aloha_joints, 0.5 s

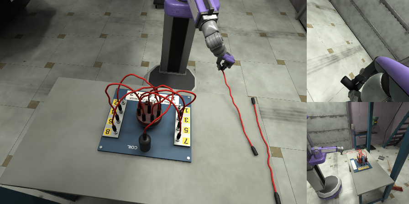R joints -18 76 8 -141 76 78, 465 254 83, 8 3 -100, -33 95 0, 8, tips 18 35 123, 25 60 122, 10 57 123, -8 29 64, -17 31 56. Torso joints 715. Base. Camera 1277 -67 823, -57 -5 -82, -12 99 2
[-0.316, 1.326, 0.008, -2.465, 1.322, 1.355, 0.08, 0.018, 0.035, 0.123, 0.025, 0.060, 0.122, 0.010, 0.057, 0.123, -0.008, 0.029, 0.064, -0.017, 0.031, 0.056, 0.715, 0.000, 0.000, 0.000]

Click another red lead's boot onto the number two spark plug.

[-0.062, 1.352, 0.006, -2.557, 1.653, 0.923, 0.00, 0.021, 0.072, 0.103, 0.021, 0.042, 0.116, 0.005, 0.040, 0.114, -0.008, 0.029, 0.063, -0.017, 0.031, 0.057, 0.715, 0.000, 0.000, 0.000]
